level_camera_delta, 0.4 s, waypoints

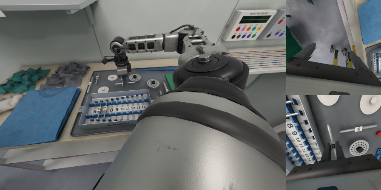R -107 392 460, 0 100 0, -16 0 99, 15. L -518 210 -73, 0 100 0, 50 0 87, 110. Base. Head -60 48. Camera 466, 0 74 67, 100 0 0

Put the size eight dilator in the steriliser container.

R470490430500421500498 L499500501 B500500500
